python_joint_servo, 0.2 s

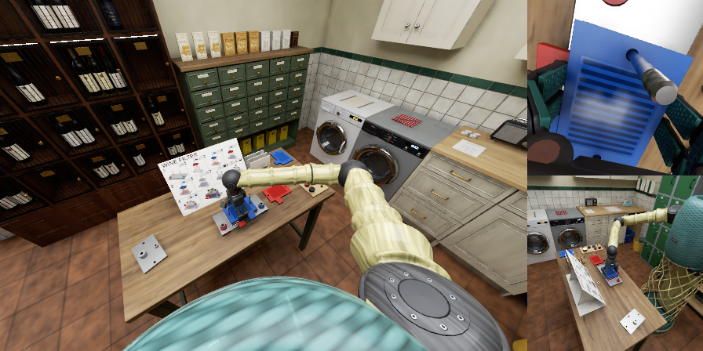R joints 65 41 95 110 68 85 -34, 655 -108 53, 0 0 -100, 98 21 0, 99. Torso joints 825. Base. Camera 126 -32 816, 66 -27 -70, -38 -92 0
arm.servo_j([1.128, 0.722, 1.659, 1.912, 1.184, 1.489, -0.588])
arm.gripper.move(0.099)
torso.move(0.825)
base.move(0.000, 0.000, 0.000)

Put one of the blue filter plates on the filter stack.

arm.servo_j([1.128, 0.723, 1.659, 1.914, 1.185, 1.490, -0.588])
arm.gripper.move(0.094)
